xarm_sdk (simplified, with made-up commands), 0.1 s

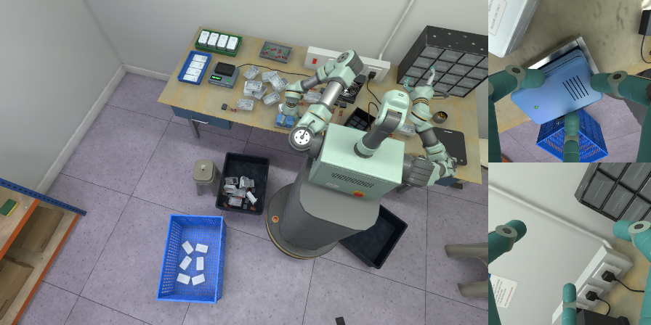R 601 -263 329, 100 -4 -2, -2 5 -100, 100, tips 0 -58 147, 50 29 146, -51 29 147. L 361 303 63, 3 -2 -100, 10 -99 3, 54, tips 0 32 138, 33 -18 139, -32 -15 139. Base. Camera -489 249 1275, 38 16 -91, 32 -95 -2
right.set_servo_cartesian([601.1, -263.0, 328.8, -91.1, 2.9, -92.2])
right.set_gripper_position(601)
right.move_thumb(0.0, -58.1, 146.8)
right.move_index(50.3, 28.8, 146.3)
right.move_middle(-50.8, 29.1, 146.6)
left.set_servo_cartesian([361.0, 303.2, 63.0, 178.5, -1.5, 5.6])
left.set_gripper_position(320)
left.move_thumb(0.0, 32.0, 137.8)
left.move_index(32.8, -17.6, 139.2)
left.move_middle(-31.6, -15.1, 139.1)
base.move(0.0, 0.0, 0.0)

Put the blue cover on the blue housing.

right.set_servo_cartesian([601.3, -262.9, 328.7, -91.0, 2.8, -92.2])
right.set_gripper_position(599)
right.move_thumb(0.0, -58.4, 146.7)
right.move_index(50.4, 29.1, 147.1)
right.move_middle(-51.1, 29.3, 147.0)
left.set_servo_cartesian([360.2, 302.5, 62.2, 178.5, -1.5, 5.6])
left.set_gripper_position(230)
left.move_thumb(0.0, 22.6, 133.3)
left.move_index(14.6, -8.6, 132.0)
left.move_middle(-14.1, -7.9, 132.3)
